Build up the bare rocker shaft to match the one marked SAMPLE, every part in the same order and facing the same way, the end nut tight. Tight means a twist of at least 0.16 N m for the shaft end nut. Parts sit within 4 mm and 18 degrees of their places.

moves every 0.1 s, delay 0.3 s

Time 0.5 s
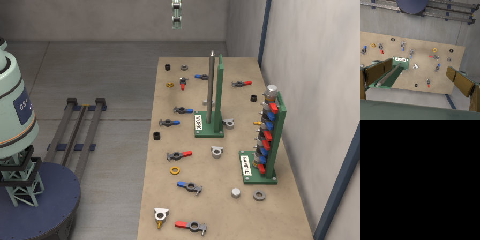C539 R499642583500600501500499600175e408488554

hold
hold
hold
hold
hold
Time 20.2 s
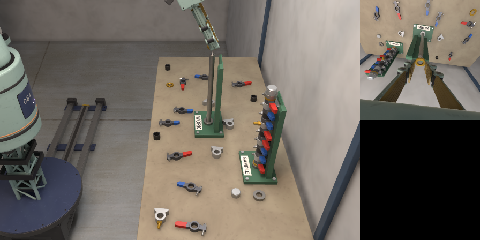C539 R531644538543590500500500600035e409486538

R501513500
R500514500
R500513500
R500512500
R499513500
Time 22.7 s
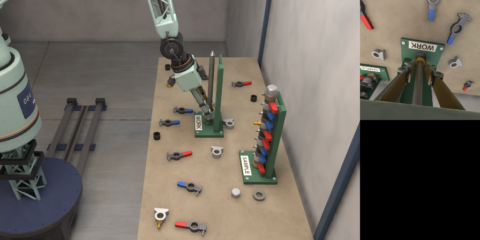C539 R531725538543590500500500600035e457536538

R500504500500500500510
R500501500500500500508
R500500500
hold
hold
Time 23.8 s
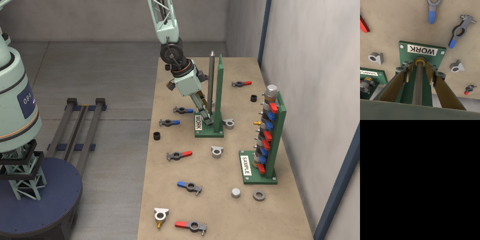C539 R530729538542591500500500600043e460540538

R469487506500500510540
R469488518500498513540
R471489531500496516540
R475490544499496519540
R479492553499498519533
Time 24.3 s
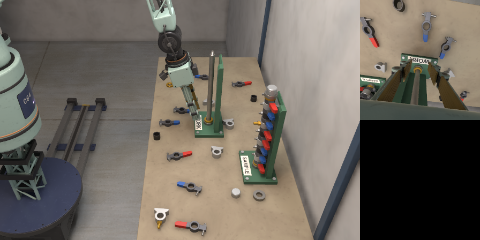C539 R516723539527596500499500600066e454531539

R486494559500501514500
R492496561501504507500
R496498566501506503500
R498501570501507501500
R499503570501507501500
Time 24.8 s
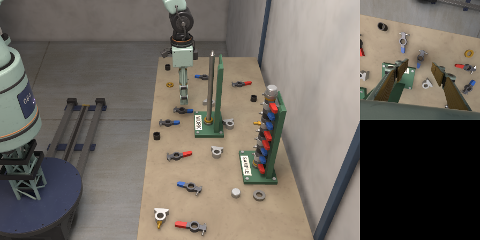C539 R505718564502600499497501600089e451528555

R499504568501507500500
R500507562502505500500
R500511554502504500500
R499515541
R499519530502500500500
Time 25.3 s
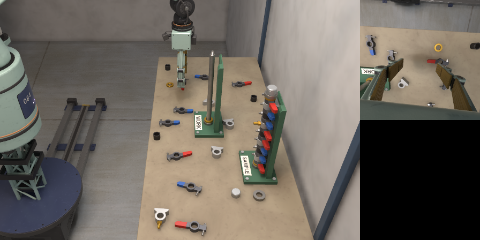C539 R504719600500600498509502600116e448531580

R500517517
R500515507502499499500
R500509502
R500506501
hold
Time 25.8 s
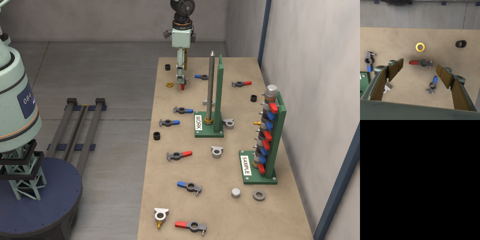C539 R504727616499600498511502599116e449540594

hold
hold
R500505500
R500510500
R500515500
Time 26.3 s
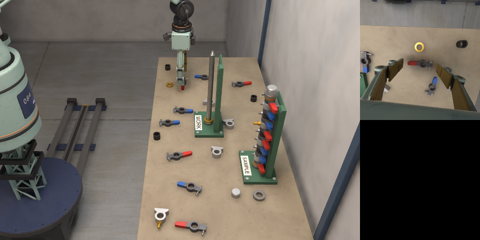C539 R504729617500600500511500599116e450542594

R500517500
R500515500
R500511500
R500506500
R501503500
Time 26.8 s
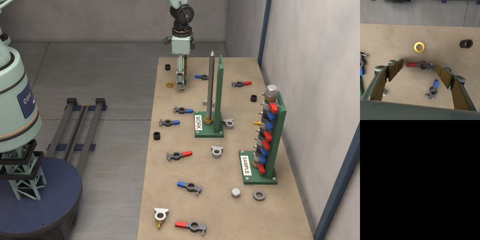C539 R504735617500600500511500599116e452546595

R501501500
R500500500500500500479
hold
hold
hold
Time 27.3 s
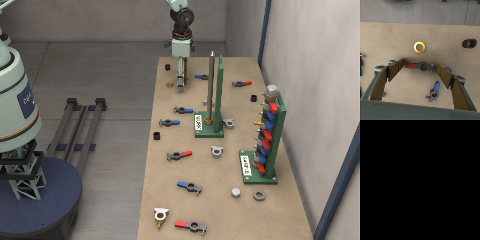C539 R504738616500600500511500599116e453549595

hold
hold
R500500500500500500493
R500500500500500500504
hold
hold
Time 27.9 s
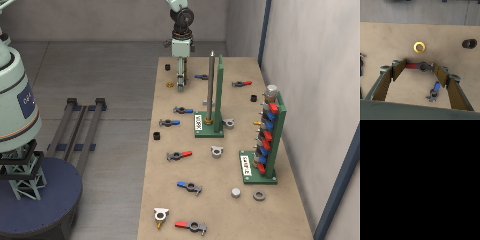C539 R504738616500600500511500599100e453549595

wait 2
R500494500
R501485499
R501471493
R500461485500501500500
R500451474
R501445466500501501500
R502443460500499502500
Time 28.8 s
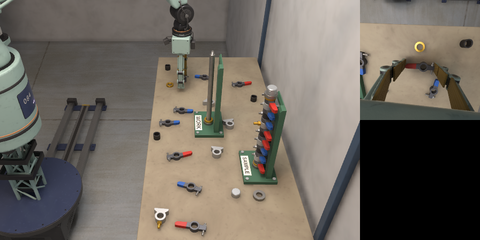C539 R504732616501600500511500599100e451544594

R502443459499498502500
R502443458499496502500
R502444458499496502500
R502444457499496501500
R503445457499496501500
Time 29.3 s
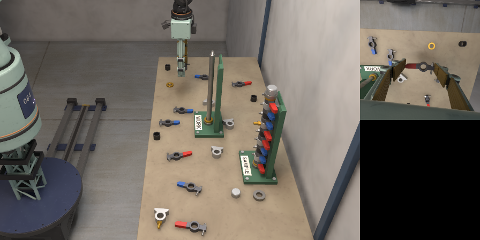C539 R505704598501600501510499599100e441521577

R505445456498496501500
R508447455498497501500
R512449453498497501500
R515452452499497501500
R521457451499497501500
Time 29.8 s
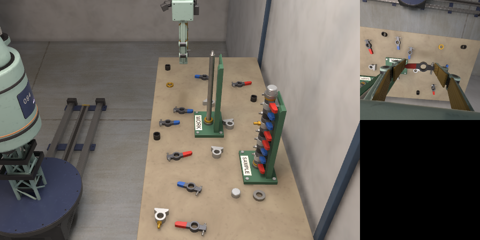C539 R506675576501600501503499600100e428502560

R527462450499498501500
R531471454
R533481460
R530490468498501499500
R526495476498502499500
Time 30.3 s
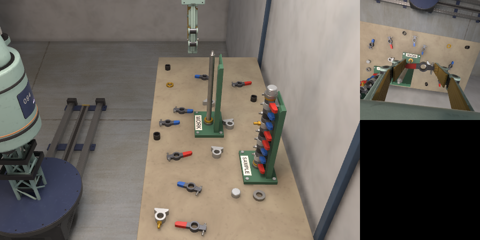C539 R515651552500600501498499600100e421495545

R520499483
R514501490
R509501494
R505499497
R502500498500501499500
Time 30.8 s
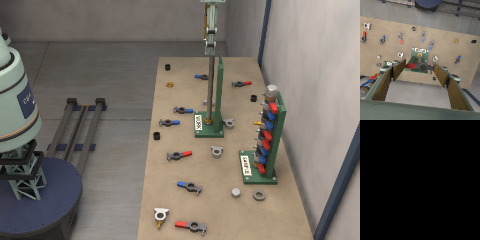C539 R529645536499600501499499600100e428501537

hold
R500500500
hold
hold
R499503500
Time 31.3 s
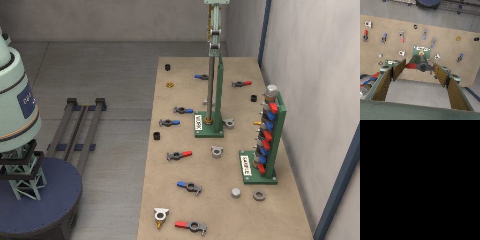C539 R532645534500600500500500600100e429502536

R499508500
R499513500
R500515500
R500514500
R500512500
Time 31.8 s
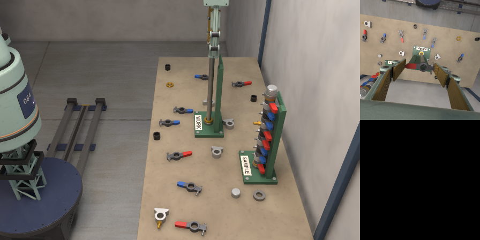C539 R531648534500600500500500600100e430502536

R499512500
R500516500
R500524500500500498500
R500532500500500494500
R499537500500500487500
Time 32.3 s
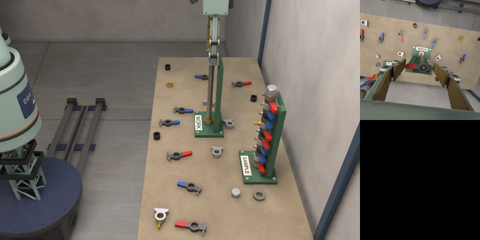C539 R531655534500600500500500600100e432505536

R498538500500500482500
R498538500500500480500
R498538500500500480500
R499540500499500484500
R499543500499500489500
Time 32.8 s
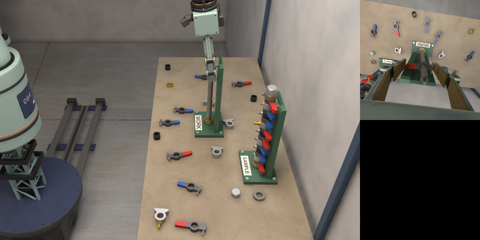C539 R531673535518598500500500600100e434506536

R500547500499501494500
R500549500
R500549500500500499500
R499550499
R500546500
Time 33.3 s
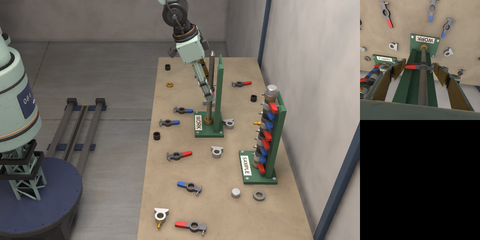C539 R530696535538593499500501600100e440513536

R500541500
R499535500
R499528500
R499520500
R500513500
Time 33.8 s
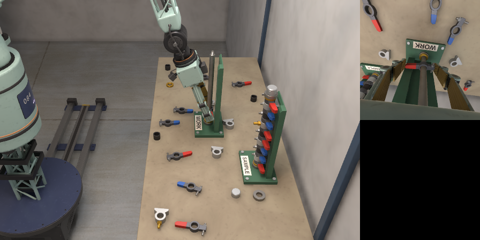C539 R530721535538593499500501600100e454531536

R500509500
R500505500
R500503500501500500510
R500500500501500500508
hold
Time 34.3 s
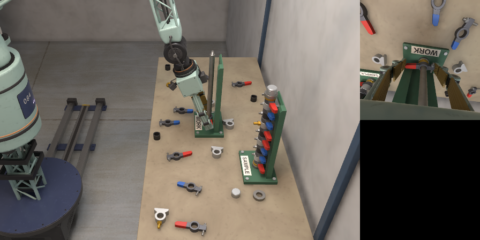C539 R530729535538592499500501600100e460539536

R500500500
hold
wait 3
R495498500499500502500
R488495500499500505500
R478490500500500509500
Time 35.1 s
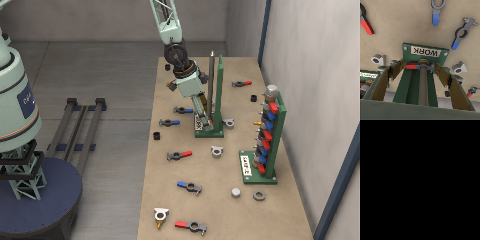C539 R530730535538592500500500600108e460540535

R470487499500500513460
R468485498500498516460
R471484495500495517460
R477484487500490518460
R482482478499484518466
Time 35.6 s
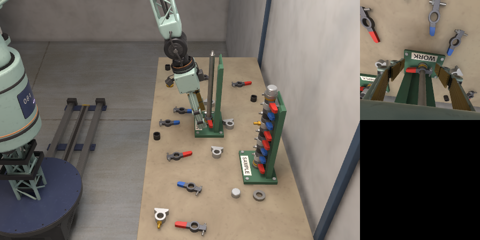C539 R522726534528596500500500600108e457535536

R489480471499478513500
R494481467499473506500
R504485461499468502500
R515491459499465501500
R525497460499463501500
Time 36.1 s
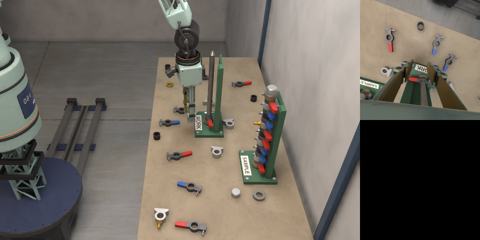C539 R511717526502600500477500597051e453529529

R530502463499463500500
R533506467499463500500
R534509471499465499500
R531512475499470499500
R527515478499475498500
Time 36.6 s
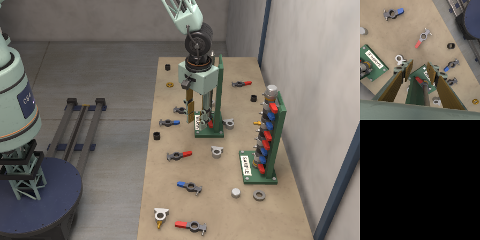C539 R519712506500600501424499565051e453531516

R522519482499483498500
R517521486499490498500
R512520491
R506516495499499498500
R502509498
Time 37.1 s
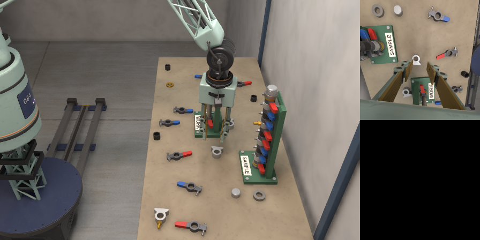C539 R534719493498600501402498519051e460546508

R500506500
hold
R500501500
hold
hold
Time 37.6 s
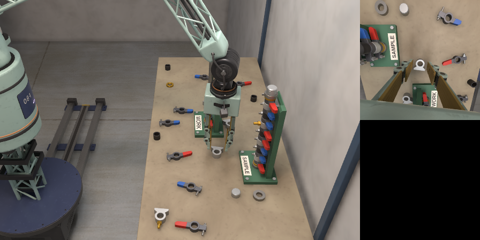C539 R538726491499600501401499515051e463552507

R500504501
R500509501
R500516501
R501518501
R501515501
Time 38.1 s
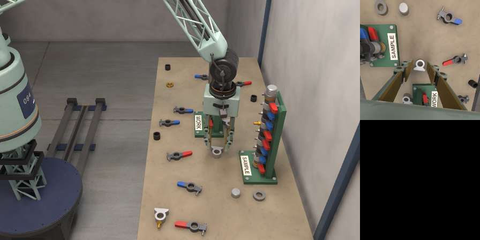C539 R538727491500600500401500515051e463552507

R500511500
R499506500
R500504500
hold
hold
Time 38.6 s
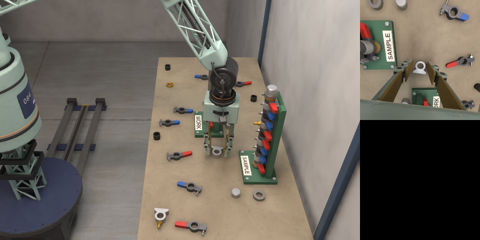C539 R538735491500600500401499515051e466558507

R500500500499501500479
hold
R500500500500500500500
hold
hold
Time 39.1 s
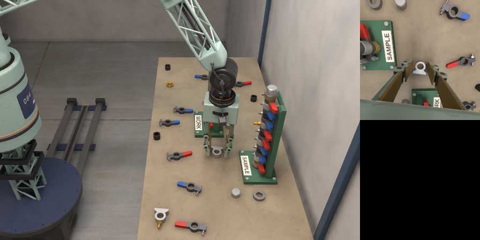C539 R538735491500600500401500516051e466559507

hold
hold
R500500500500500500493
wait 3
R500500500500500500504
hold
hold
R500493500
R500484500
R500469501
R501456502500502500500
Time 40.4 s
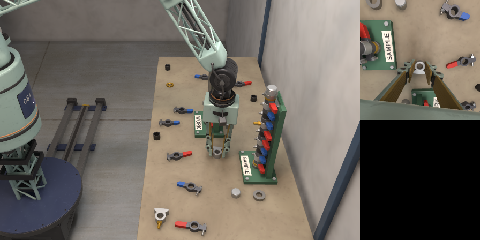C539 R538735491500600500401500516035e466559507

R501443503500508501500
R501434504500516501500
R502430505501525502500
R502429505501532502500
R503430505501535502500
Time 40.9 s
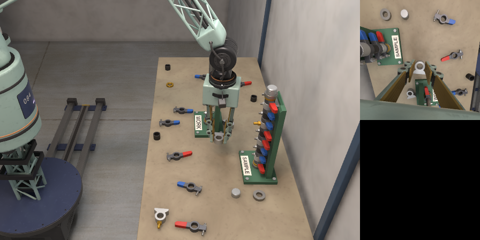C539 R538714492502600499403502524035e460545509

R503429506501536501500
R502430511501535501500
R500432517501535502500
R498436526500534502500
R496442535500532502500
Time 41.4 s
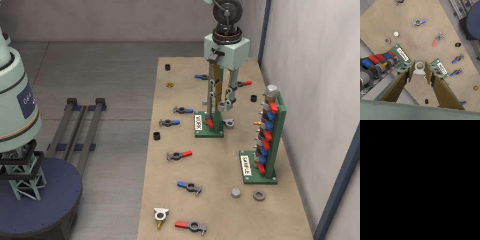C539 R539677495502600500433501574035e447524513

R493453544500529501500
R491465550501526501500
R490479551501520501500
R491488549501514502500
R492495543
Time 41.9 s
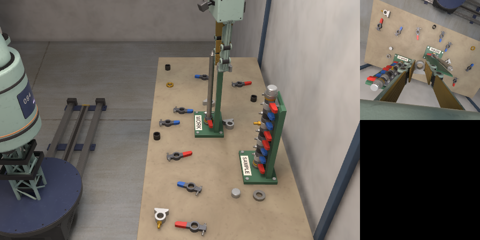C539 R537647512501600499484501599035e434507523

R492499536502502501500
R494501526
R496500517
R498500510501499501500
R499500506
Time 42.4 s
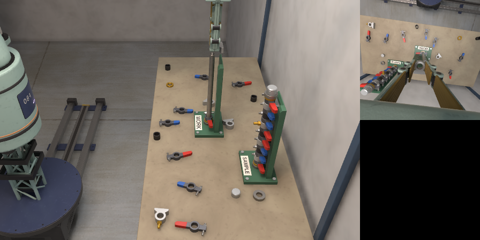C539 R532643534500600499501501600035e429501536

hold
hold
hold
R499505500500501499500
R499509500500502499500
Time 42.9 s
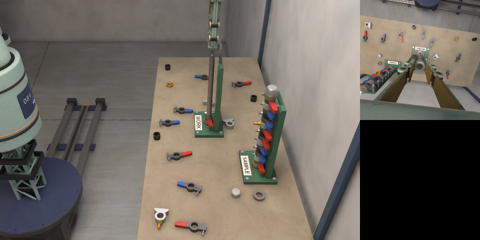C539 R531643538500600500500500600035e428501538

R500514500
R501515500500501500500
R500515500
R500513500
R500514500
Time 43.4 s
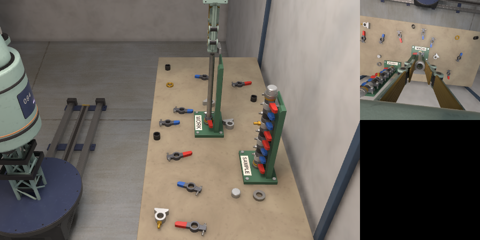C539 R531647538500600500502500600035e429502538

R500519500500500499500
R499528500500500496500
R499535500500500491500
R498538500499500486500
R497538500499500482500
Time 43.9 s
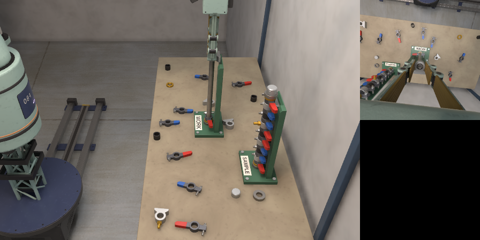C539 R531656538501600500503500600035e433505538

R497539501500500480500
R498541500500499480500
R498544500500499484500
R499547500500500491500
R500551500
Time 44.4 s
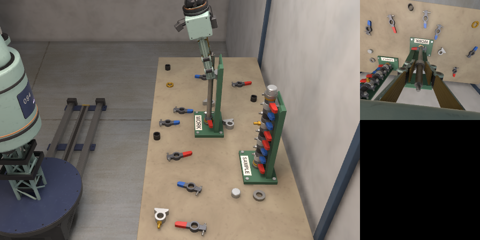C539 R530677538527596500503500600035e432504538

R500552500500500500500
R500550500
R500546500
R500540500
R500532500
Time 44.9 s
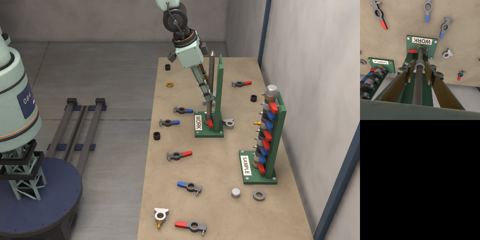C539 R530703538537593500502499600035e444517538

R500524500
R499516500
R500511500
R499506500
R499504500500500500510
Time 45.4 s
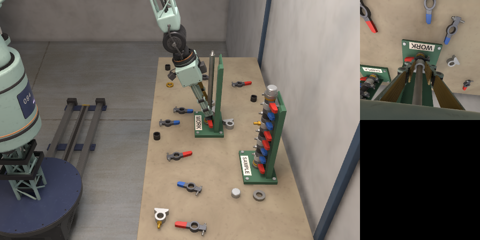C539 R530721538538592500502499600035e455532538

R500502500500500500508
hold
R500500500
hold
hold
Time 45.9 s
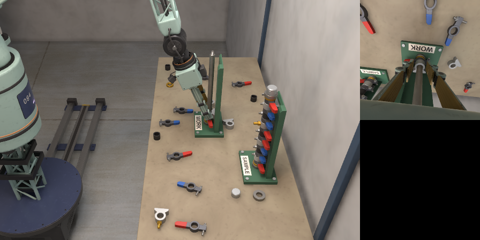C539 R530723538538592500502499600043e457534538

hold
R495498500500500502500
R489495500500500505500
R480491500500500508500
R474489500500500511540
R472488500500500512540
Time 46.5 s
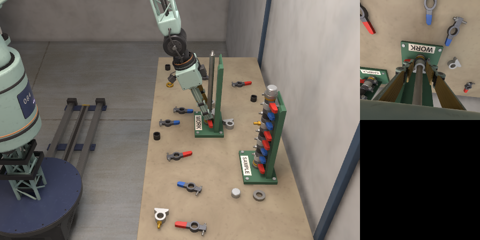C539 R529723538537593500502499600043e456534538

R474488500499498512540
R476491501499490514540
R478493501499481516540
R480495501498472515527
R480496501497466512500
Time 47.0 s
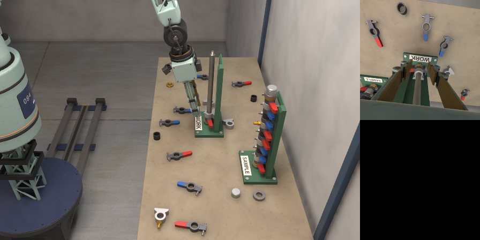C539 R517718538522598500501500600063e451527538

R479498501498463507500
R478501500499462504500
R478503500500462502500
R479504501500461501500
R479507501500462500500
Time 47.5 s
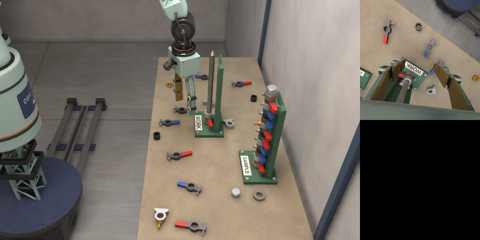C539 R506715538502600500451501587104e450525538

R481509501500464500500
R485511501500467501500
R488513501500472501500
R492516500500479501500
R494517500500486500500
